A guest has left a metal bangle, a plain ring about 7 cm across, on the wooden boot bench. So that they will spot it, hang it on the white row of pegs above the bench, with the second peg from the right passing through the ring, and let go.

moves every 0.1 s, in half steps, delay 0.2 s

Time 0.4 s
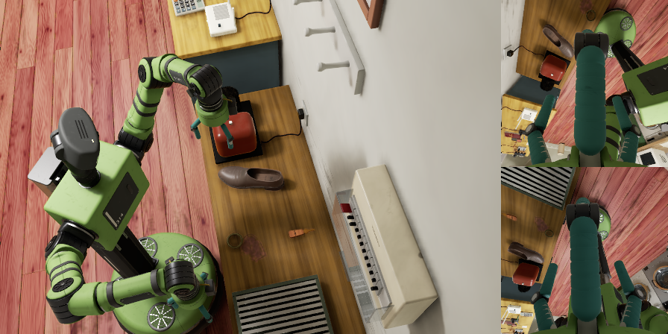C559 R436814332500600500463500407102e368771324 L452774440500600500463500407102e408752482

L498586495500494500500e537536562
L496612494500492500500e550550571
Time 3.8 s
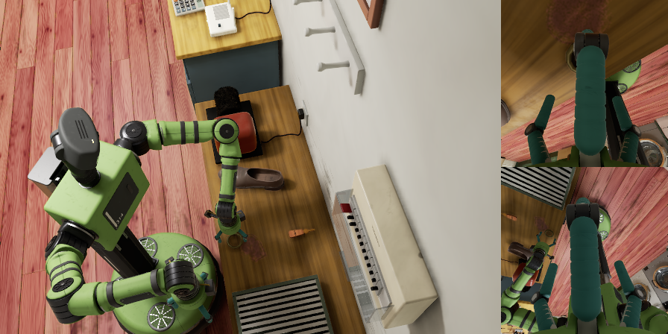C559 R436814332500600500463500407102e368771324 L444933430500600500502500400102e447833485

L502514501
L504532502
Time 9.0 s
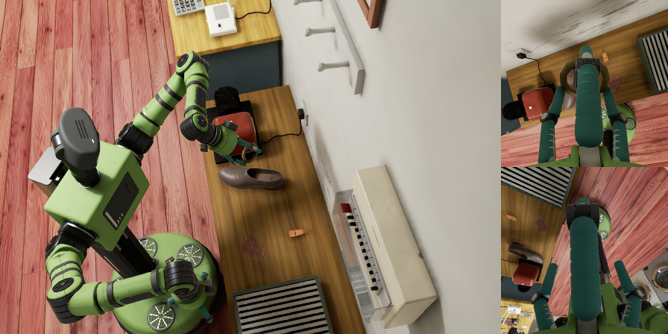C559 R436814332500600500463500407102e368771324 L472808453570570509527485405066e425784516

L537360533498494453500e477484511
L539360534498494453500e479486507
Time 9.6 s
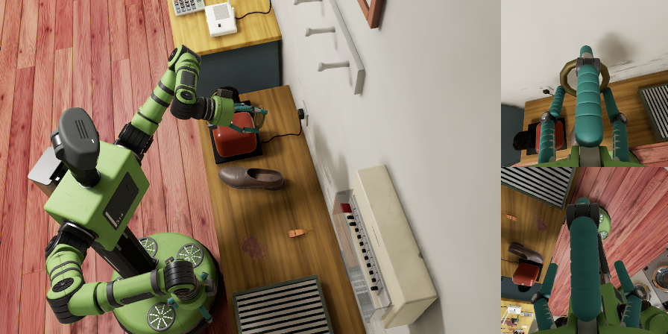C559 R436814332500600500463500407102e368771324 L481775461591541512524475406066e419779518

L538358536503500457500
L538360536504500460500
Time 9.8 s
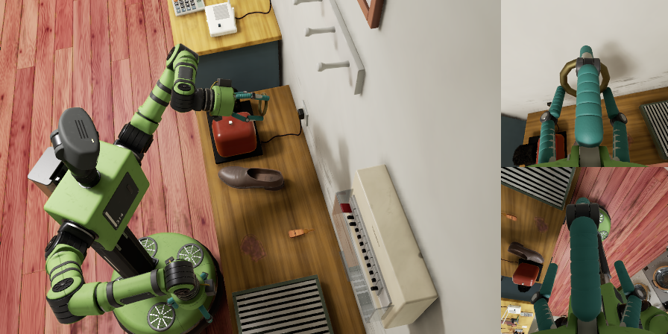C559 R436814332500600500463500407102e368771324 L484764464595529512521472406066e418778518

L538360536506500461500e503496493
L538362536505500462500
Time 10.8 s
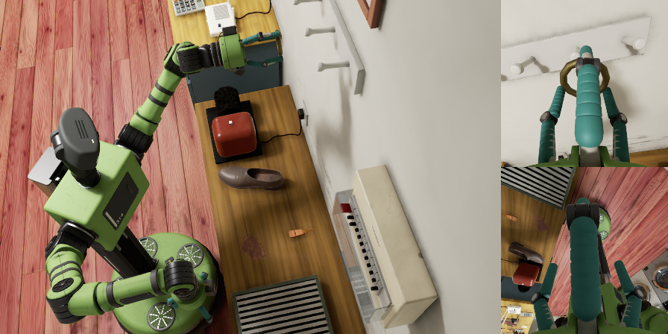C559 R436814332500600500463500407102e368771324 L496722475599495513511470405066e418773513

hold
hold
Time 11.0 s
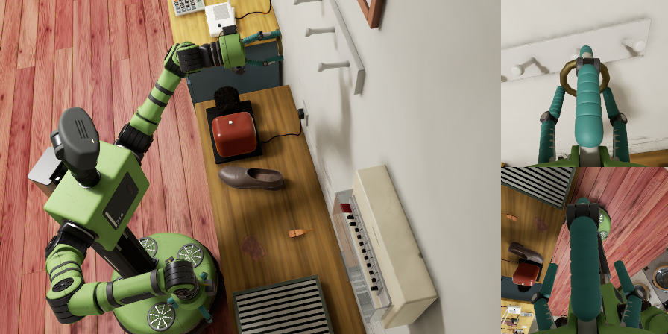C559 R436814332500600500463500407102e368771324 L496722475599495513511470405066e418773513

L514498509
L532498517
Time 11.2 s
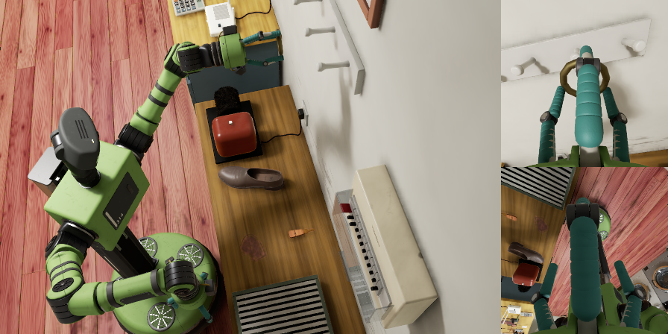C559 R436814332500600500463500407102e368771324 L496722475599495513511470405066e418773513

L551496527
L565498531
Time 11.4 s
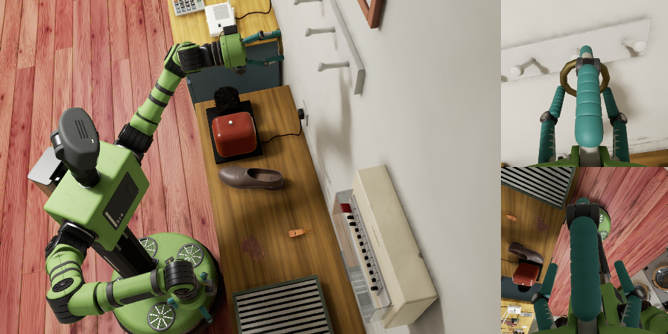C559 R436814332500600500463500407102e368771324 L499722476599495513511470405066e419774513

L572498530
L576500526
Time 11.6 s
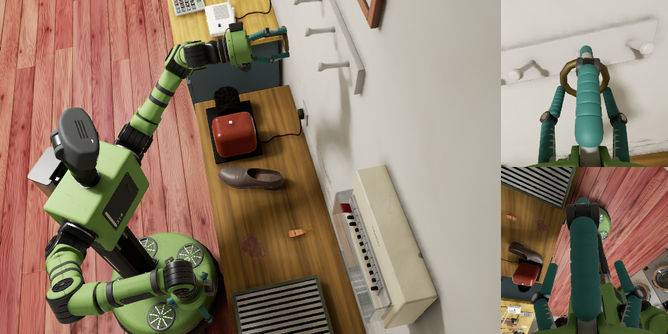C559 R436814332500600500463500407102e368771324 L504721479599495513511470405066e420774512

L577502519
L574508516
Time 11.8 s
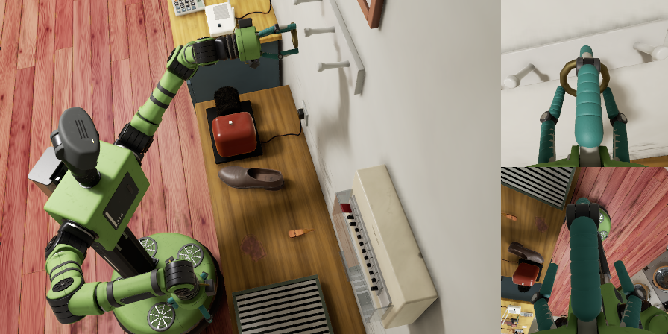C559 R436814332500600500463500407102e368771324 L509721481599495513511470405066e422774511

L563516512
L548522510
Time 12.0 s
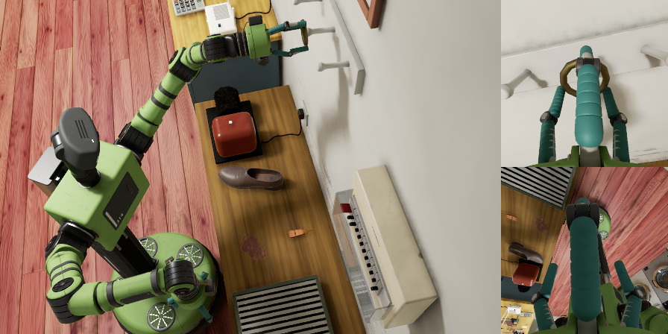C559 R436814332500600500463500407102e368771324 L517722482599495513511470405066e423774508

L534522508
L522520506
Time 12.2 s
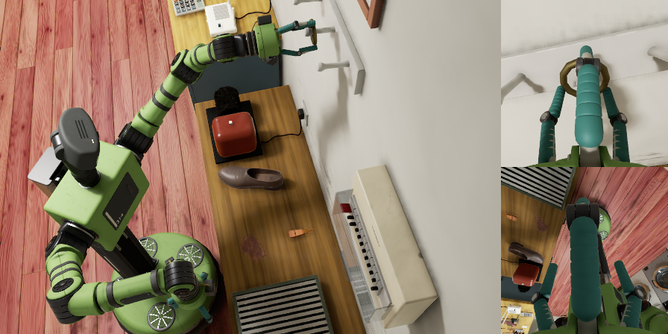C559 R436814332500600500463500407102e368771324 L520723483599495513511470405066e425775507

L512514503
hold
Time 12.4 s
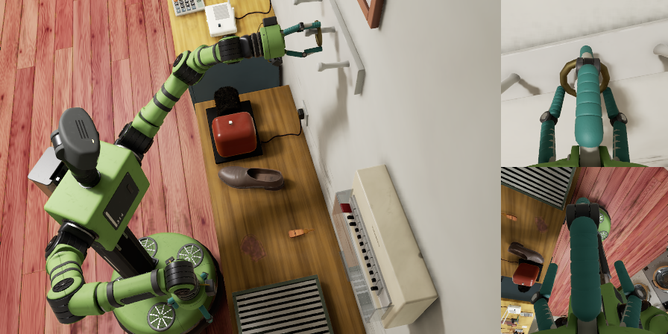C559 R436814332500600500463500407102e368771324 L523726484599495513511470405066e426776507

hold
hold
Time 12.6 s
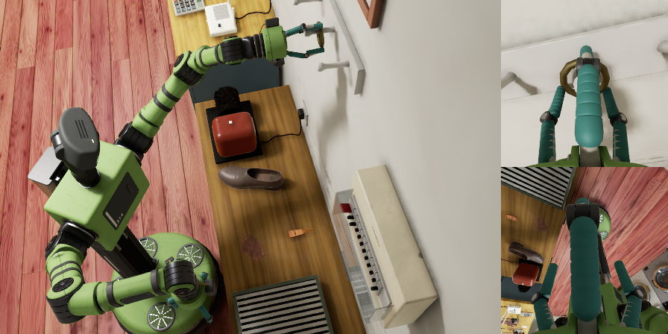C559 R436814332500600500463500407102e368771324 L523726484599495513511470405066e426777507

L500500500500500500520
hold
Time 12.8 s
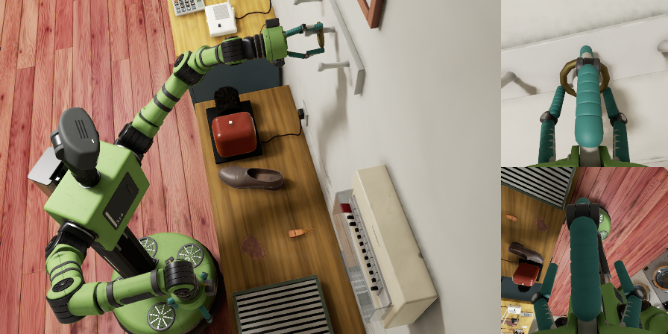C559 R436814332500600500463500407102e368771324 L523726484599495513511470405066e426777507

hold
hold
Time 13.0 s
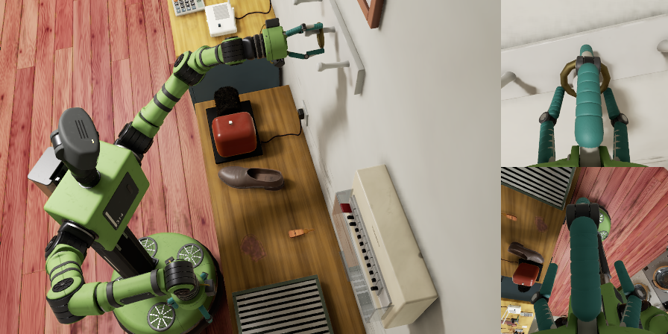C559 R436814332500600500463500407102e368771324 L523726484599495513511470405085e426777507

L498500499500500500516
L486500498
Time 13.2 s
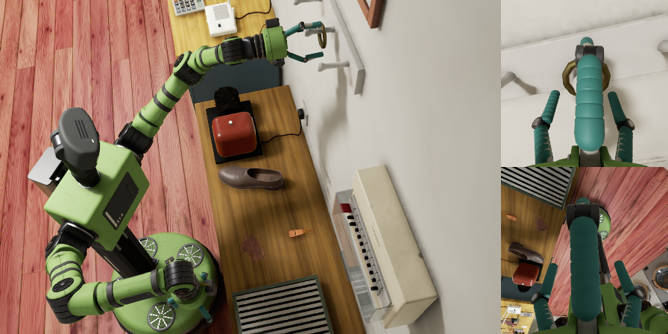C559 R436814332500600500463500407102e368771324 L523726484599495513511470405089e426777507

L471500495
L452498493
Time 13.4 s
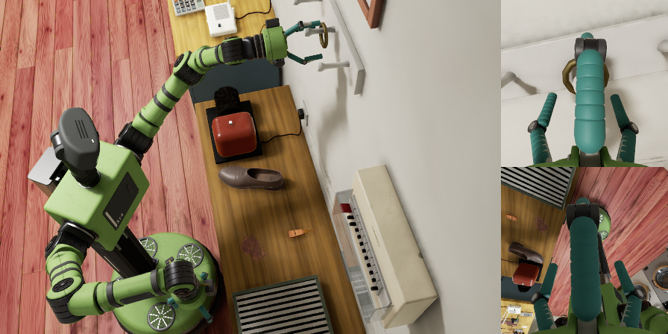C559 R436814332500600500463500407102e368771324 L523726484599495513511470405102e426777508

L436498489
L415498483e471498533
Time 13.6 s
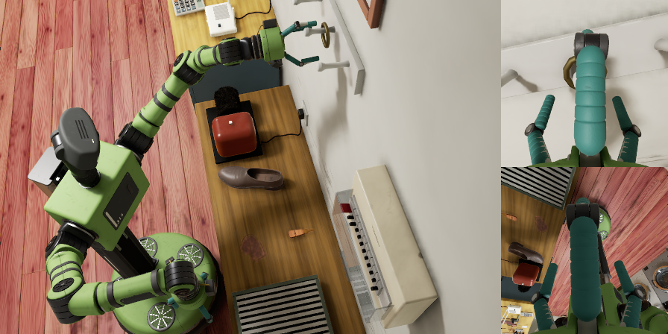C559 R436814332500600500463500407102e368771324 L518726483599495513511470405102e425777509

L399500480
L395500478
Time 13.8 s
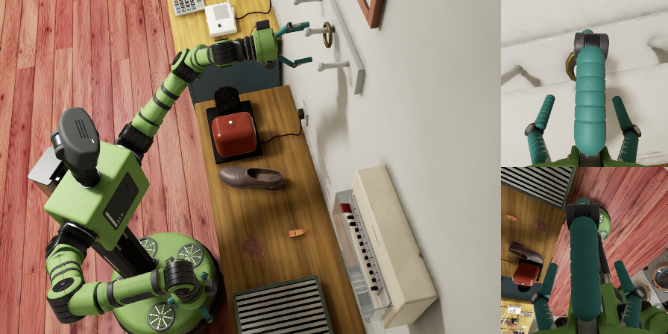C559 R436814332500600500463500407102e368771324 L511726481599495513511470405102e423777512

L403502480
L424500483
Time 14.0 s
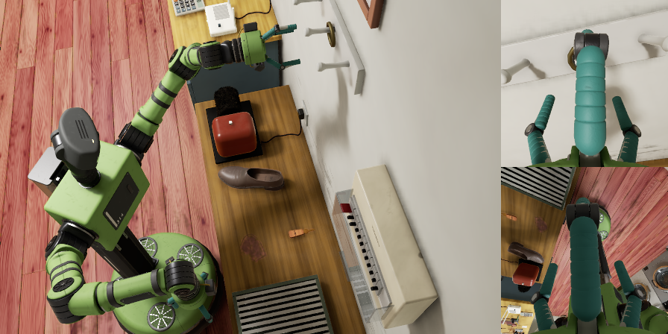C559 R436814332500600500463500407102e368771324 L504726480599495513511470405102e420777515

L445502489
L469500494
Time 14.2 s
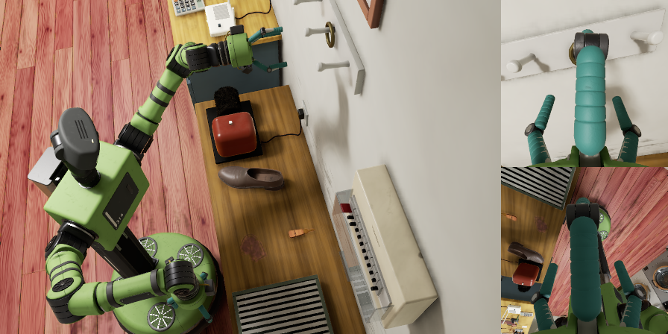C559 R436814332500600500463500407102e368771324 L496726478599494513511470405102e418777517

hold
L496500498
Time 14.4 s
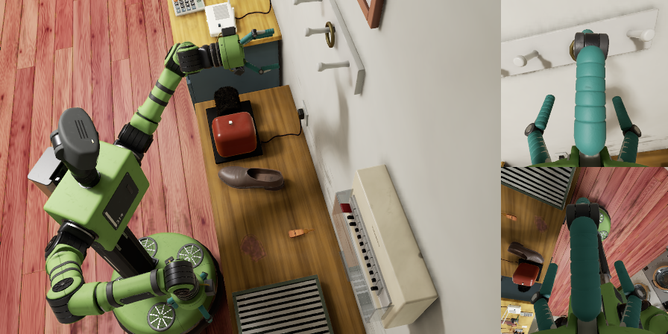C559 R436814332500600500463500407102e368771324 L493726478599495513511470405102e417777517

hold
hold
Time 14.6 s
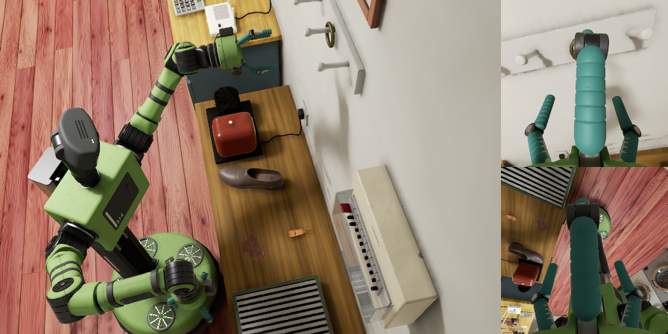C559 R436814332500600500463500407102e368771324 L493726478599495513511470405102e417777518

hold
hold
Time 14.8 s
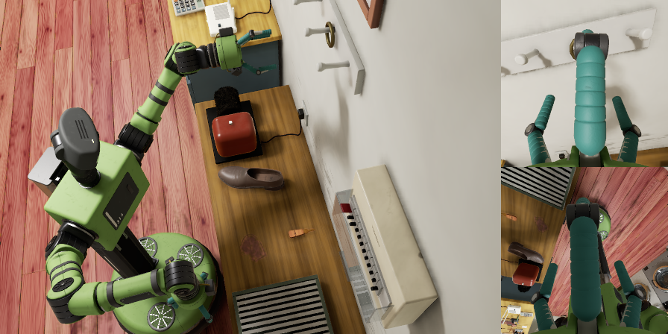C559 R436814332500600500463500407102e368771324 L493726478599495513511470405102e417777517

hold
hold
